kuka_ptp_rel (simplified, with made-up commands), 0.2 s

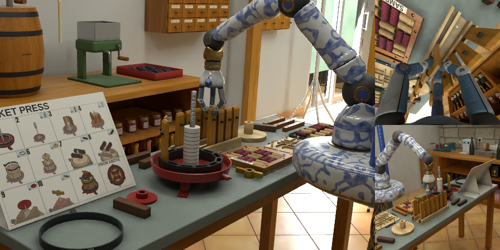R joints -21 36 -22 89 15 58 -1, 566 50 160, 0 0 -100, 100 -7 0, 6, tips 0 -19 146, 6 4 145, -6 4 145. Torso joints 519. Base. Camera -416 1544 572, 57 -78 -25, -80 -59 4

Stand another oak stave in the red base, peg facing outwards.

PTP_REL {A1 -0.30, A2 -2.14, A3 0.10, A4 -1.02, A5 -1.19, A6 2.43, A7 -0.85}
GRIP(0.0)
